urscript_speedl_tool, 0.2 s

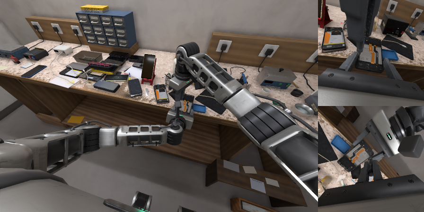R 92 389 391, -1 100 0, -71 0 -70, 11. L 124 470 391, 33 37 87, 93 1 -36, 74. Camera 508, 0 75 66, 100 0 0

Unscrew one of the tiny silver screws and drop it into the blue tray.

speedl(in_tool([0.004, -0.002, 0.017, 0.00, 0.00, 0.00]), a=5) # right
rq_move(255) # right
speedl(in_tool([0.000, 0.000, 0.000, 0.00, 0.00, 0.00]), a=5) # left
rq_move(106) # left
